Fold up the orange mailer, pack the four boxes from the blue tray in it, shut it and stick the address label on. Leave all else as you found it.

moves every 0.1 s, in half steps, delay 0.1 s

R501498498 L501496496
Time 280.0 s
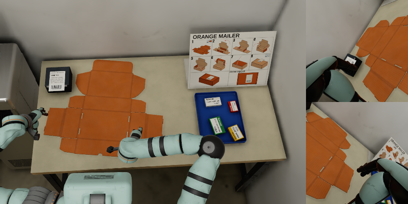C561 R489835388500600500526500596081t513490603i518589604m503590605e554768356 L390835407500600500474500404081t513510603i518411604m503411605e336809330

R501490496e495484496 L501490496e498482499
R502474494e488450486 L501474496502500501500e495450494
R502456494502500501500e482424477 L501456496e494424492
R502448494e481416475 L500446494e495414494
R501450496e482424477 L500448494e497420497
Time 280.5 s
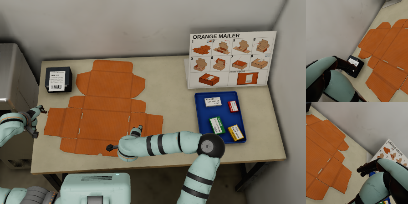C561 R489828387500600501526499596081t513490603i518589604m503590605e552757353 L390829407500600501473501404081t513510603i518411604m503411605e336799329

R500456500e483434482 L503456499e498426499
R501470503e485452487 L504470501e499444502
Re488472492 L501486503498500499500e499470504
hold
R503498499500500500500 L503496499
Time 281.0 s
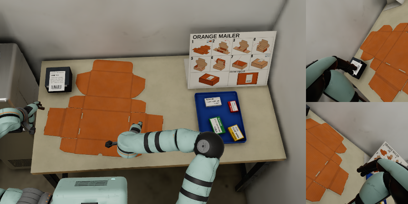C561 R489820388500600500526500596081t513490603i518589604m503590605e548742349 L390821407500600499474500404081t513510603i518411604m503411605e335782329

hold
hold
hold
B507503508
R501496496 B520510523
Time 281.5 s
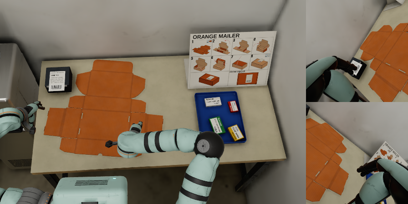C561 R489820388500600500526500597081t513490603i518589604m503590605e548742349 L390821407500600500474500403081t513510603i518411604m503411605e335783329

B533517537
B542521546
B545522550
B541521546
B532516535
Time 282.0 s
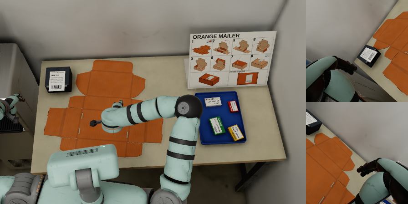C561 R468821414500600500511500599081t513490603i518589604m503590605e534742379 L366822418500600499489499401081t513510603i518411604m503411605e327782330

B518509520
hold
hold
hold
hold
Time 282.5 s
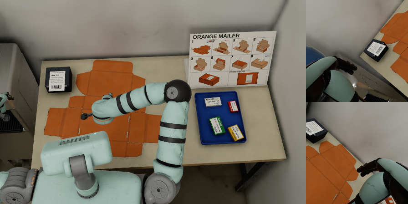C561 R461820418500600501506499600081t513490603i518589604m503590605e526741393 L359820417500600500494500400081t513510603i518411604m503411605e322783329

hold
hold
hold
hold
hold
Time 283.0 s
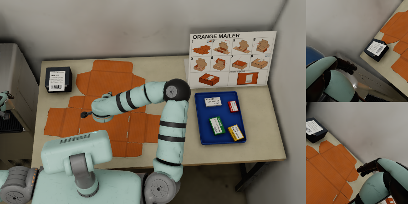C561 R460821420500600500506500600081t513490603i518589604m503590605e526741393 L359821419500600500494500400081t513510603i518411604m503411605e322783330

hold
R500500500
R494506494494502505500
R485516483484506512500
R474528469474510521500e505532516
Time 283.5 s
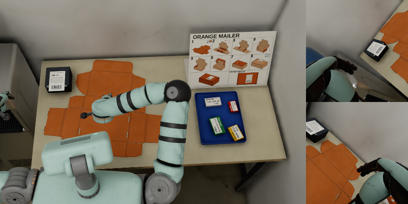C561 R459822418498600497507504600081t513490603i518589604m503590605e526742394 L359821418500600500494500400081t513510603i518411604m503411605e322782330

R463536457463514530500e508542519
R450536446452520539500e509560524
R434534437441528548500e512578527
R423522433428536555500e513590525
R414504435415546561500e519602521
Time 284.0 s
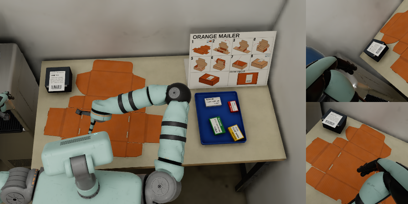C561 R444831403460582459517550585081t513490603i518589604m503590605e527756400 L359821418500600500494500400081t513510603i518411604m503411605e322782330

R406480445405556566500e520618515
R409456469394566569500e525632506
R420436506381576571500e528642492
R442426543373580571500e528650477
R469430557369574570500e525656460
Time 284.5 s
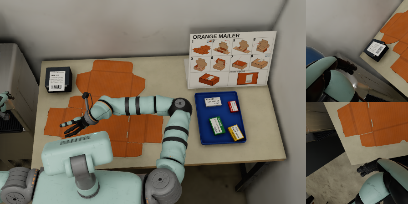C561 R417818397406491467492600496081t513490603i518589604m503590605e533788402 L359821418500600500494500400081t513510603i518411604m503411605e322783330

R497436549375562569500
R525442546381554569500
R553458552385552571500
R580482565386552569500
R605514573385552564500
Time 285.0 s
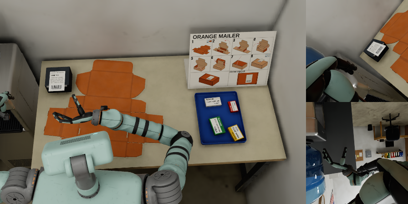C561 R423803416437451560425522438081t513490603i518589604m503590605e537828386 L359821418500600500494500400081t513510603i518411604m503411605e322783330

R624550571386552560500e490612358
R635582558391550560500e479600347
R640608536396550557500e474578343
R639624511402548551500e473556347
R633630485408546546500e469538352
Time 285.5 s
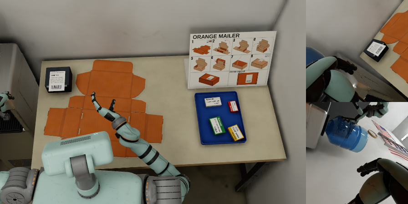C561 R459826432487521597421438503081t513490603i518589604m503590605e536854349 L359821418500600500494500400081t513510603i518411604m503411605e322783330

R622628461415544542500e466524361
R609620442425540539500e465512371
R593608431433536533500e467500387
R580594427441534527500e468492402
R565574426451530522500e470488417
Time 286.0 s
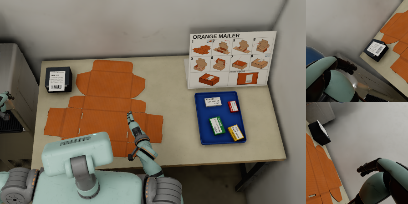C561 R489861418497580561459444572081t513490603i518589604m503590605e530859314 L359821418500600500494500400081t513510603i518411604m503411605e322782330

R553558433460524519500e473488433
R541544444469518513500e478488449
R528528457476512509500e484490464
R517516474486508506500e490492480
R507506490
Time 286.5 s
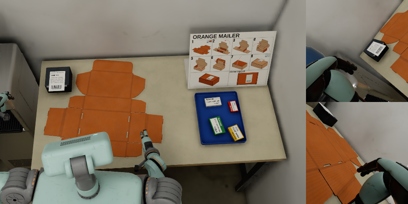C561 R500874402493594534480465591081t513490603i518589604m503590605e525856297 L359821418500600500494500400081t513510603i518411604m503411605e322782330

hold
hold
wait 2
R504496499
R504494499
hold
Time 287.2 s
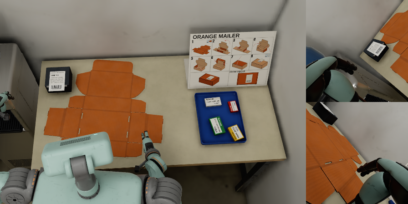C561 R500875402493594533481466592081t513490603i518589604m503590605e524856296 L359821418500600500494500400081t513510603i518411604m503411605e322782330

hold
L524532491506504500500
L547566484513510498500
L557576480516512497500
L557576480516512497500
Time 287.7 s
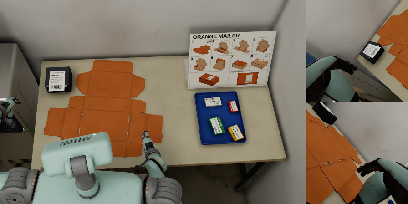C561 R501875402493594533481466592081t513490603i518589604m503590605e524856296 L365831416501600506490506401081t513510603i518411604m503410605e322787329

L557578480516512497500e514588483
L557578480516512497500e522604476
L556576482516510497500
L556576482514510496500
R503498499 L557576480514512496500
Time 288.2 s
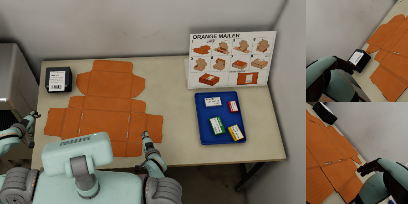C561 R500875402493594533481466592081t513490603i518589604m503590605e524856296 L380853412505598520480521404081t513510603i518411604m503410605e327811323

L557578480515512499500
L554578482515512499500
L552570483514510496500
L531542489509506499500
L510512495
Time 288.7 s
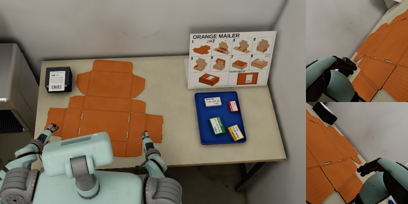C561 R501875401493594533481466592081t513490603i518589604m503590605e524856296 L395874407511594532471534411081t513510603i518411604m503410605e341833313

hold
hold
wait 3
L499494502
hold
hold
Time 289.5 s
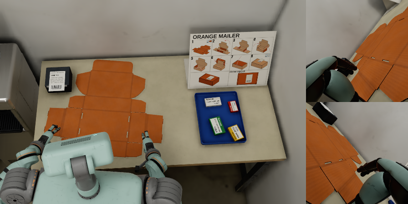C561 R501875401493594533481466592081t513490603i518589604m503590605e524856296 L395874407510594533470534411081t513510603i518411604m503410605e343834312

hold
Lt504498501i500498499
Lt528480501i501489495m500493499
Lt548454491i502481490m500483496
Lt544433474i504473480m500468486
Lt513426461m500470483
